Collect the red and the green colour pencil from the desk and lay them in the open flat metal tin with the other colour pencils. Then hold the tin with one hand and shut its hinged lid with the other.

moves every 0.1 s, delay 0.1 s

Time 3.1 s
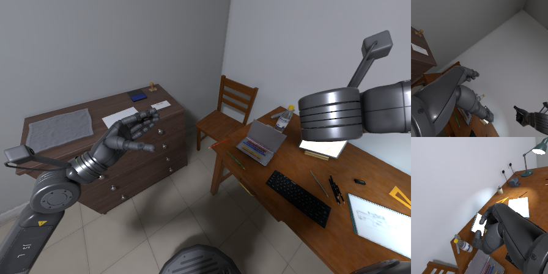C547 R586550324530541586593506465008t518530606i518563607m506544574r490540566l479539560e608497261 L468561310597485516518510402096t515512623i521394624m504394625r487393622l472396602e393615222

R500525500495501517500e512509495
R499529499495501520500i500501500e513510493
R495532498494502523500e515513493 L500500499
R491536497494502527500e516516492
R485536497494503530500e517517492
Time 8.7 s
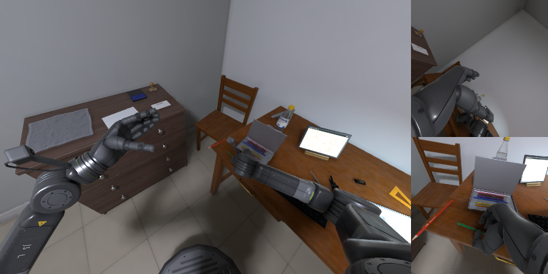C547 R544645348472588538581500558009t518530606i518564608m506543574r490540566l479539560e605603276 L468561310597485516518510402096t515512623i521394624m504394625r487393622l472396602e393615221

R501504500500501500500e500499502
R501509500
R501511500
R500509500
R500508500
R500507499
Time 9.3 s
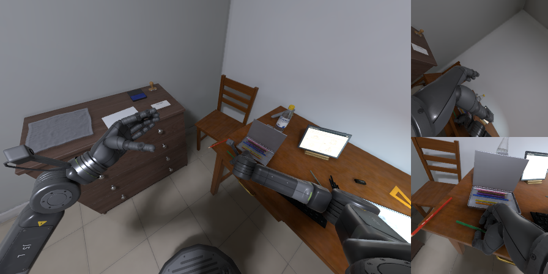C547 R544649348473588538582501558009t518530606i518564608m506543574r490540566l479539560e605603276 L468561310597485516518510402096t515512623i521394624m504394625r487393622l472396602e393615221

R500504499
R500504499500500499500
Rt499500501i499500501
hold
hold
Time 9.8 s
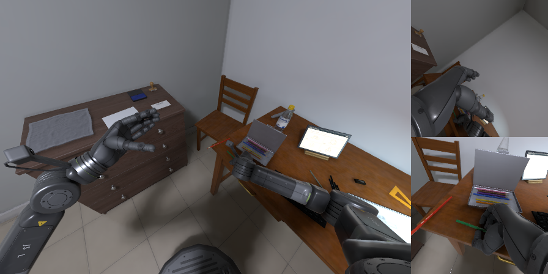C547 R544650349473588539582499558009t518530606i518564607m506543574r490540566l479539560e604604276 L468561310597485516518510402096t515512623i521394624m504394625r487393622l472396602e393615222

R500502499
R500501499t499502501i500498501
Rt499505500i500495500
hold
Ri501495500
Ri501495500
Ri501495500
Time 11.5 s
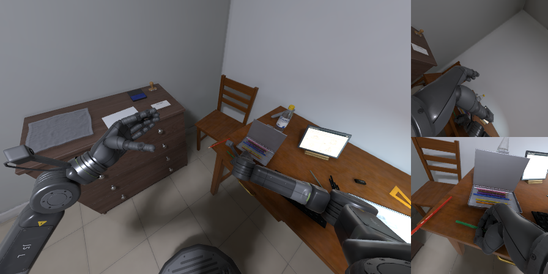C547 R544650348473588538582500558000t518536606i519553607m506543571r490540563l479539557e604604276 L468561310597485516518510402096t515512623i521394624m504394625r487393622l472396602e393615222

R502481500t500502499i500498499m500500497r500500497l500500498
R511477504500497500500r500501498l500501499
R523476510500494500500e524473498
R539482518500490500500l500501500e535462491
R549492522500487500500e538458485
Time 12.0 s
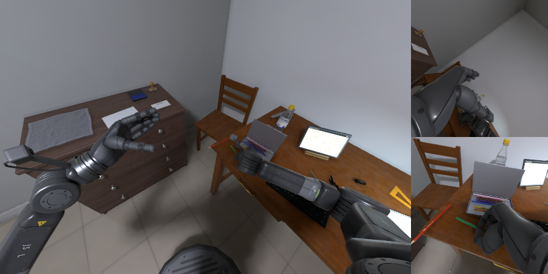C547 R547642349473588538580500559000t518536606i519552608m506543568r490541560l479540555e609598276 L468561310597485516518510402096t515512623i521394624m504394625r487393622l472396602e393615221

R549501523500488500500
R541505522500491500500
R529509519t500503499
R519510514500498500500i500497499
R509507507m500501499l500500499
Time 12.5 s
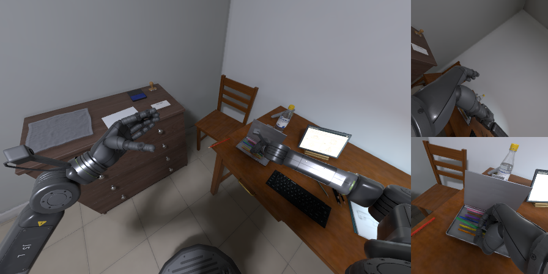C547 R568641361466589532569500573000t518536606i519553608m506543568r490541560l479540555e621584271 L468561310597485516518510402096t515512623i521394624m504394625r487393622l472396602e393615221

Rt500502499i500498499
R500499499501500500500
R499498499m500500501l501500501
Rr500500501
R499499499500499500500
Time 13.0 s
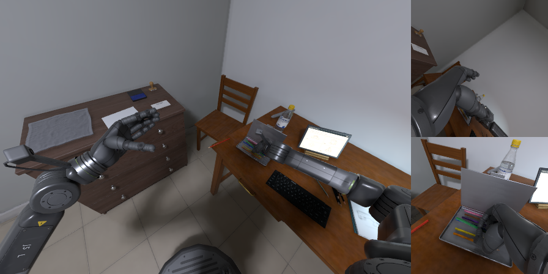C547 R571644363466588532568500573000t518536606i519553608m506544567r490541560l479540554e621584271 L468561310597485516518510402096t515512623i521394624m504394625r487393622l472396602e393615222

R500501500500497500500
R500502500500496500500
R500503499500495500500
R500504499
R500506499500498500500
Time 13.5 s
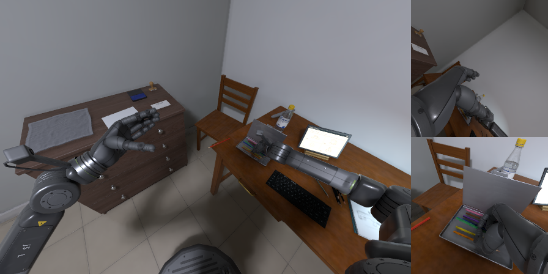C547 R571645363464588530564500577000t518537606i519553608m506544568r490541561l479540555e621584270 L468561310597485516518510402096t515512623i521394624m504394625r487393622l472396602e393615221

R500505499t500501500i500499500
Rt499500500i500499500
Rt500499500i500501500
Rt500498500i500502500
Rt501497500i500503500
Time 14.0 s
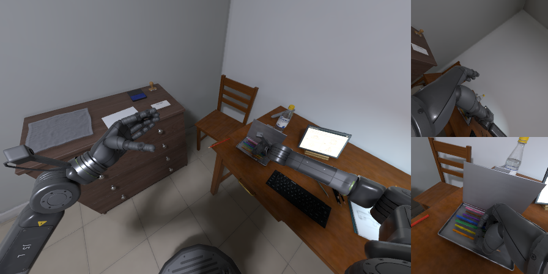C547 R571647363463588529563500578000t517536606i519553608m506544568r490541561l479540555e621585270 L468561310597485516518510402096t515512623i521394624m504394625r487393622l472396602e393615221

Rt500494501i499508500m500500502r500500502l500500501
Rt500496500r500499503l500499502
Rt500499500m500500502l500498503
Rm500500502r500499503
Rt500501500m500500502l500500502
Rm500500502r500500502
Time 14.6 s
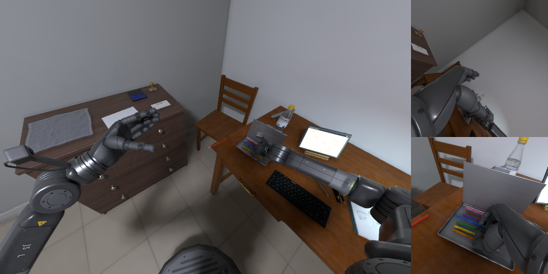C547 R571647363463588529563500578006t518532606i518561608m506544571r490540564l479538558e621585270 L468561310597485516518510402096t515512623i521394624m504394625r487393622l472396602e393615221

Rm500500502
Rm500500502l500500501
hold
Rm500500502
R499497499t500498500i500502499
R499488499
R498479500501499500500
R492475502501494500500
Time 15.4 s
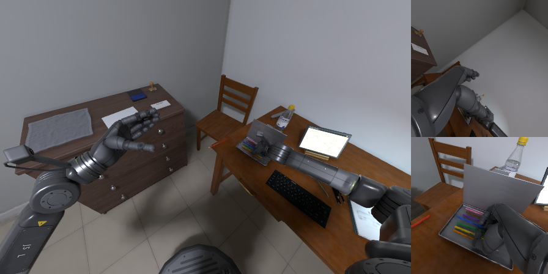C547 R571644363463588530563500578008t518531606i518563607m506544575r490540566l478539559e622584270 L468561310597485516518510402096t515512623i521394624m504394625r487393622l472396602e393615221

R485478504500488500500
R478486506500483500500
R475495506500481499500
R473500507500480500500
R473499507500480500500e492500513
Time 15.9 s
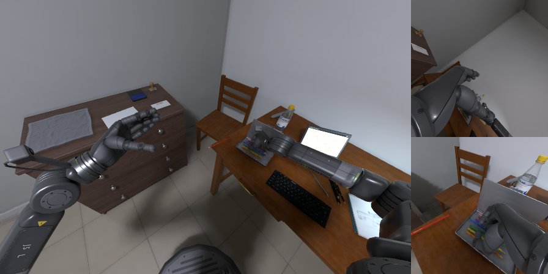C547 R562638365458588520542500591008t518530606i518563607m506544575r490540566l478539559e621581272 L468561310597485516518510402096t515512623i521394624m504394625r487393622l472396602e393615221

R474499507500480500500
R473499507500479500500
R473500507500479500500
R473499508501480500500
R473499507501480500500
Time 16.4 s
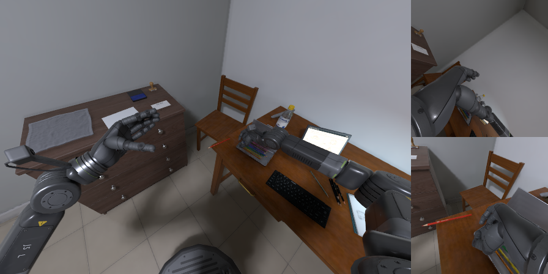C547 R548639369453588504508500600008t518530606i518564607m506544575r490540566l478539559e616582279 L468561310597485516518509402096t515512623i521394624m504394625r487393622l472396602e393615221

R472499507500480500500
R472499507500479500500
R473499507500479499500
R473499507501479499500
R473500507501480500500
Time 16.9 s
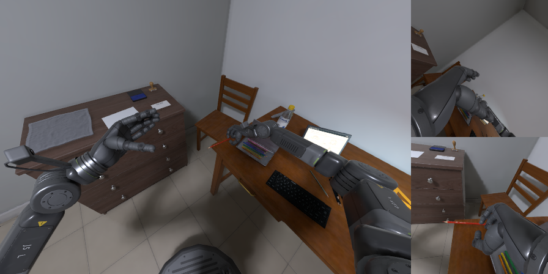C547 R535639372455588487474500596008t518530606i518564607m506544575r490540566l478539559e607585289 L468561310597485516518510402096t515512623i521394624m504394625r487393622l472396602e393615221

R474505507500481500500
R477510506500483500500
R484515503501489500500
R493517501501495500500
R499512499
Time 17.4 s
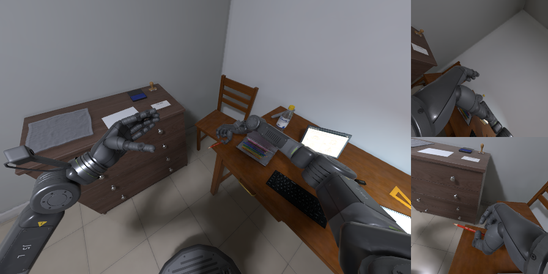C547 R525644375459588476449500586008t518530606i518564607m506544575r490540566l478539559e593590297 L468561310597485516518509402096t515512623i521394624m504394625r487393622l472396602e393615221

R500504499
hold
hold
R500503499
R500508499
R500510499
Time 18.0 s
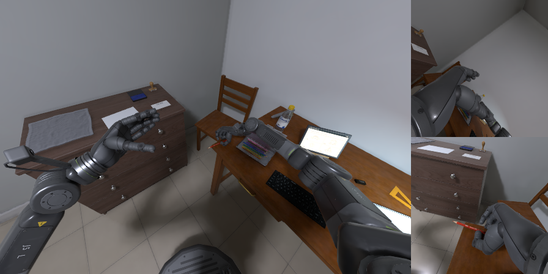C547 R525647375460588476449500586008t518530606i518564607m506544575r490540566l478539559e591592297 L468561310597485516518510402096t515512623i521394624m504394625r487393622l472396602e393615221

R500509499
R500505499
hold
hold
Rt499502501i500498501
Rt499504501i500496501
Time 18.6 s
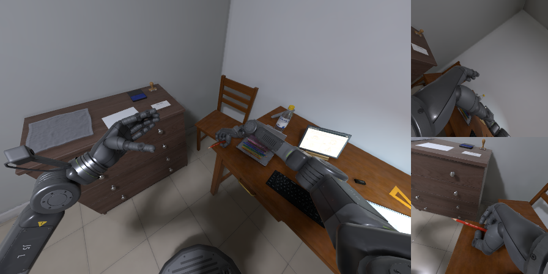C547 R524650375459588476449500586008t518530606i518563607m506544575r490540566l478539559e590593297 L468561310597485516518510402096t515512623i521394624m504394625r487393622l472396602e393615221

Ri500496500
Rt499504500i500495500
Ri501495500
Ri501495500
Rt500502500i501495500
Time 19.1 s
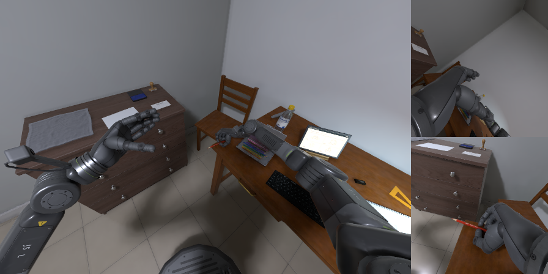C547 R524650375459588476449500586000t518535606i519557608m506544575r490540566l478539559e590593297 L468561310597485516518510402096t515512623i521394624m504394625r487393622l472396602e393615221

Rt499502500i500495500
Rt499503501
Rt500498500i499500500
Rt500501499i500498499m500500499r500500499l501500499
Rt500502498i501497497m500500497r500500497l501500497
R501500499i501497498
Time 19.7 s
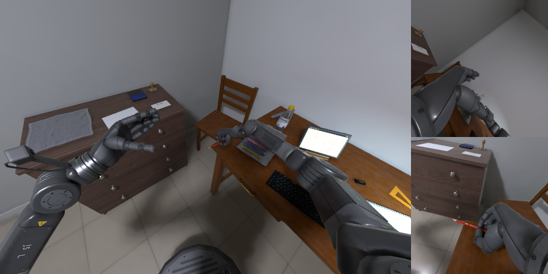C547 R524650375459588476449499586000t518536606i519553608m507544574r490540566l479539559e589593297 L468561310597485516518510402096t515512623i521394624m504394625r487393622l472396602e393615221

R501496499t500504499m500500497r500500497l501500497
R501492499t500503499m500500497r500500497l500500498
R500486499i500497499m500500497l500500498
R500482498t500502499i500498499m500500497r499501498l500501498
R503477497500503500500m500500497l500501499e515487499
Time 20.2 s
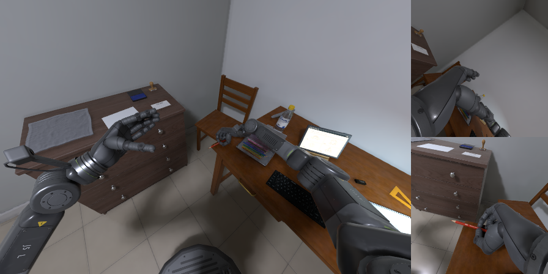C547 R524648375460588476449500586000t518536606i519553607m507544570r491540561l479539555e591592297 L468561310597485516518510402096t515512623i521394624m504394625r487393622l472396602e393615221

R507475494500507500500i500498499m500500499e522485495
R514481490500513500500r500501500
R518491486500517500500
R520498484500520500500
R520499484500520500500
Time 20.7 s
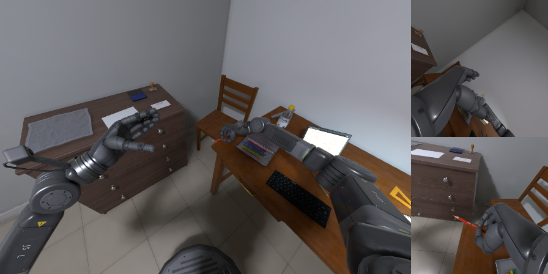C547 R529639372457589483463500593000t518536606i519553608m507544568r490541560l479540554e602586293 L468561310597485516518510402096t515512623i521394624m504394625r487393622l472396602e393615221

R519498484499520500500
R520499484499520500500
R519498485500520501500
R520498485500521501500
R519498485500521500500
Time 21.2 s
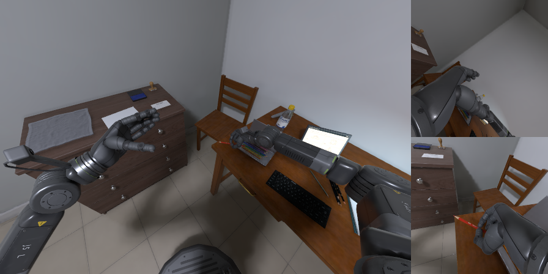C547 R539639365454589498496500600000t518536606i519553608m507544568r490541560l479540554e614583283 L468561310597485516518510402096t515512623i521394624m504394625r487393622l472396602e393615221

R520498485500521500500
R519498485500520500500
R519498485500520500500
R519498485500520500500
R519499485500520500500
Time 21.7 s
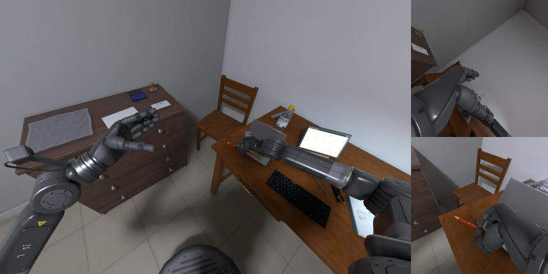C547 R549639358456588514531500595000t518536606i519553608m507544568r490541560l479540554e620583274 L468561310597485516518510402096t515512623i521394624m504394625r487393622l472396602e393615221

R519498485500520500500
R519499486500520500500i500497499e504497494
R521502491500518500500i500498499
R521506497500515500500
R519510504500510500500l500500501
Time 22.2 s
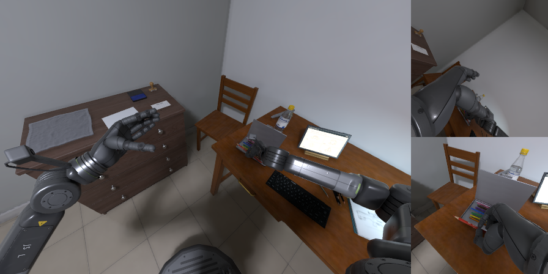C547 R559639353463588529561500580000t518536606i519552608m507544568r490541560l479540554e622582270 L468561310597485516518510402096t515512623i521394624m504394625r487393622l472396602e393615222

R514510508
R507506506
R502502502
hold
hold
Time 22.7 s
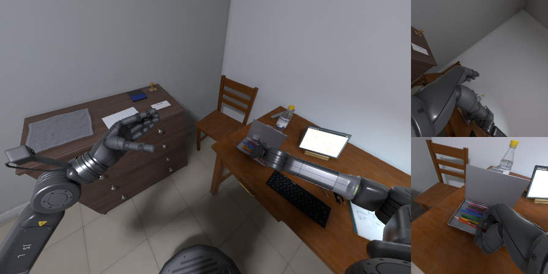C547 R565643355465588532567500574000t518536606i519552608m507544568r490541560l478540555e622583270 L468561310597485516518510402096t515512623i521394624m504394625r487393622l472396602e393615221

hold
R499501500500498500500
R499504500500496500500
R500507500500496500500
R500508500
Rt500501500i500499500
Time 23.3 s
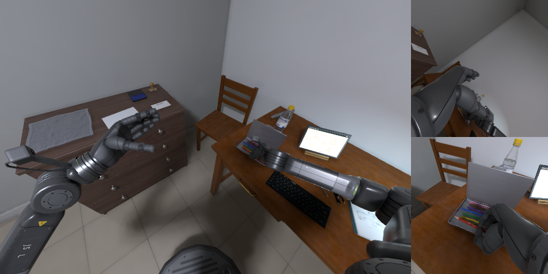C547 R565645355464588530564500576000t518536606i519552608m507544568r490541560l478540555e622583269 L468561310597485516518510402096t515512623i521394624m504394625r487393622l472396602e393615221

R499501499t500499500i500501500
Rt500498500i500502500
Rt500497500i500502500
Rt500496500i499506500m500500501r500500501l500500501
Rt500496501i499508500m500499503r500500502l500500502
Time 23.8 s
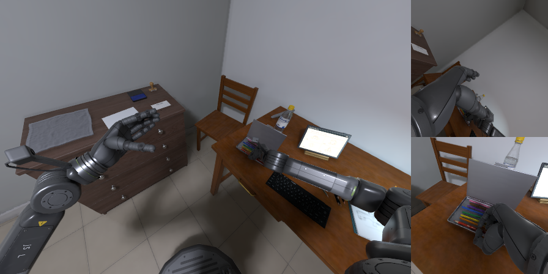C547 R565647355464588530564500577000t518535606i519554608m507544568r490541560l478540555e622584269 L468561310597485516518510402096t515512623i521394624m504394625r487393622l472396602e393615221

Rt500498501m500499504l501499503
Rr500500502l501499503
Rt500501500m500500504r500500502
Rr500500502l500500502
Rr500500502
hold
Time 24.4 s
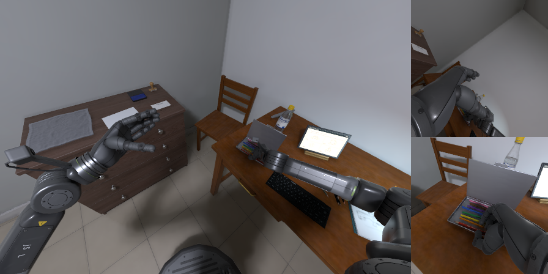C547 R565647355464588530564500577006t518532607i518562608m507543574r490541564l479539559e622584269 L468561310597485516518510402096t515512623i521394624m504394625r487393622l472396602e393615221

Rr500499501
Rr500499501
hold
R500494499
R500484499
R501474500t500494501i499505500
R504468500t499489500i498511500
R508466501500501499500t497484501i498515500
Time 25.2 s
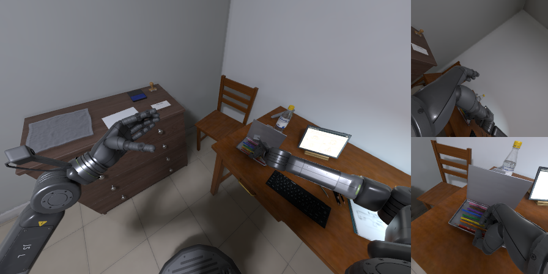C547 R565642355464588530564500577007t518531607i518563608m507543574r490540566l478539560e623581269 L468561310597485516518510402096t515512623i521394624m504394625r487393622l472396602e393615221

R512466502t497485507i498517508
R514468503t498484514i499517516
R516468503500501500500t499483515i499516515
R515468503500502500500t503488510
R515468504499502499500t502494504
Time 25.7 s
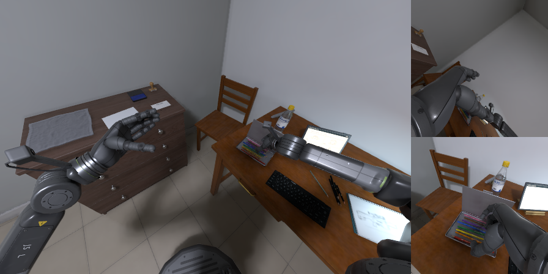C547 R571626357465589531565500576045t515507620i515590623m507543574r490540566l478539560e627572267 L468561310597485516518510402096t515512623i521394624m504394625r487393622l472396602e393615221

R517470506499502499500t501498501
R519472509t500499500
R521478512500501500500t498499500
R523483517500501500500
R522491519t499500500
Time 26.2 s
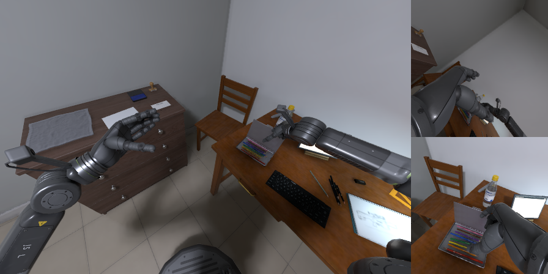C547 R580612361467589531567500574053t516500624i515594625m507543574r490540566l478539560e629564266 L468561310597485516518510402096t515512623i521394624m504394625r487393622l472396602e393615222

R519496518
R512499512
R506499505
hold
hold
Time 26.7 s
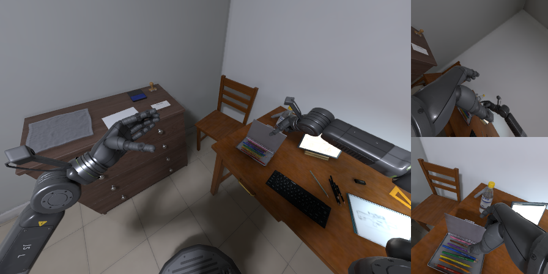C547 R589611368467589531568500573053t515500624i515594625m507543574r490540566l478539560e629565267 L468561310597485516518510402096t515512623i521394624m504394625r487393622l472396602e393615221

R499498499
R499497499 L499502499
Re501500501 L499506500e499507502
R499497499e502502501 L499511500e498513503
Re502506501 L499515500e498520505
Re502508500 L499516500500500500500e499522505
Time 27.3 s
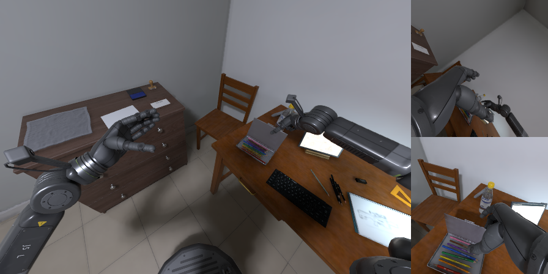C548 R589608367467589531568500573053t515500624i515594625m507543574r490540566l478539560e629563266 L468561309598485516518509402096t515512623i521394624m504394625r487393622l472396602e393614220

Re502510501 L499519499e499525505
Re502511500 L499520499e499527505
Re502512501 L499521499e499529506
Re501512501 L499519499e500529507
R499498499e501511501 L499517498e500527507
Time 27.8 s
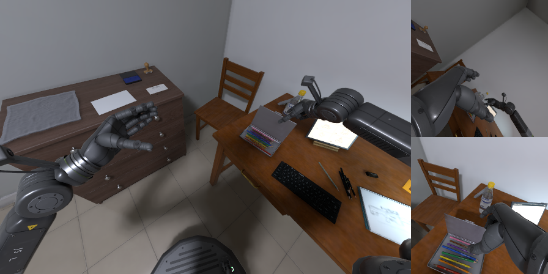C551 R592594358467589531568500573053t515500624i515594625m507543574r490540566l478539560e632554257 L470558302598485516518509402096t515512623i521394624m504394625r487393622l472396602e394613215

Re500510501 L499513498e500524507
Re500508501 L500510497e500519506
R500500499 L500506497e500514505
R500500499 Le500507503
L500499498
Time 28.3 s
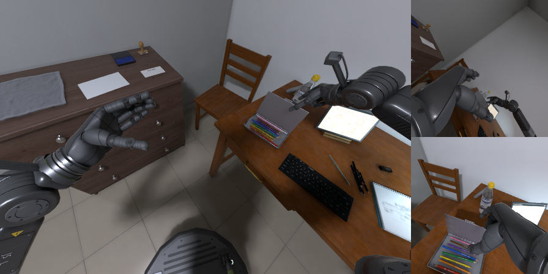C555 R594582350467589531569500573053t515500624i515594625m507543574r490540566l478539560e634546249 L472553294598485516517509402096t515512623i521394624m504394625r487393622l472396602e396612211

L500499498
hold
hold
hold
hold
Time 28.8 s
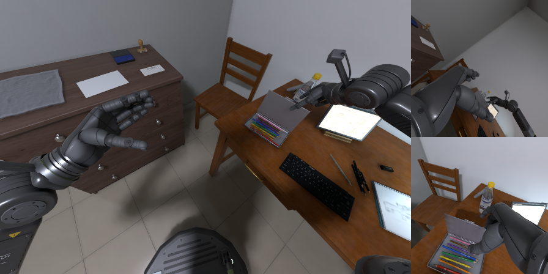C555 R594581350467589531569500573053t515500624i515594625m507543574r490540566l478539560e634546249 L473552293598485516517509402096t515512623i521394624m504394625r487393622l472396602e396612211

Li499500500m500508500r500503501
Li497500500m500530494r500525500l501510505
Li495500500m501553474r501555484l504540505
Li495500500m502551453r502559458l507562484
Lm502531457r502539446l506552457
Lm501510475l503525456
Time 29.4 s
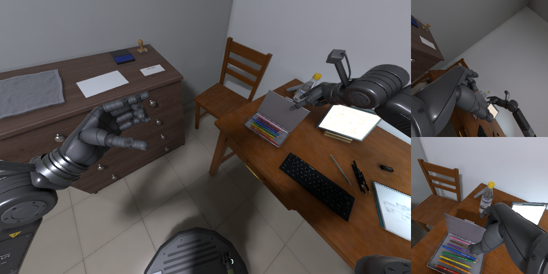C555 R594582350467589531569500573053t515500624i515594625m507543574r490540566l478539560e634546249 L473552293598485516517509402076t515512623i516395624m505447600r488447606l476437607e396612211

Lm501501492r501502484l500503472
Lm500500498r501500496l500500493
Lm500500499l501500498
L503501502500500501500t500495502i500510502l501500498
L510506508500500504500t500490502i500516502
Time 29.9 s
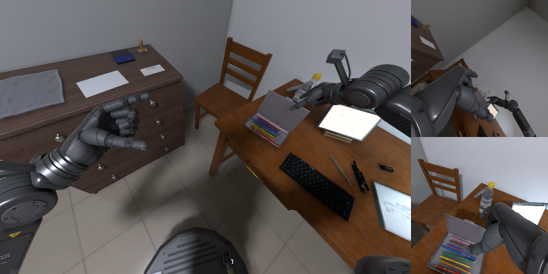C555 R594582350467589531569500573053t515500624i515594625m507543574r490540566l478539560e634546249 L473552293598485516517509402072t515512623i515395624m506456575r490460567l479462562e396612211

L519512515499501507500t500489501i500516501
L529518523498501511500t500488500i500511500
L536522529497501514500t500490500i500511500
L540524532497501515500t500489500i500512500
L541524533497501516500t500488500i500511500
